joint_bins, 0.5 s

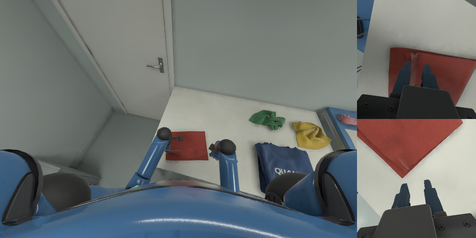R joints 0 -23 133 0 -98 -61, 329 -217 911, 21 0 -98, 85 -50 18, 30. L joints -27 -5 112 0 -106 116, 367 72 869, 1 0 -100, 100 -1 1, 24. Torso joints 739. Base. Head 0 57. Camera 100 0 1652, 54 0 -84, 0 -100 0

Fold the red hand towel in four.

128 128 128 128 128 128 80 129 125 104 129 155 130 59 128 128 128 128 128 128
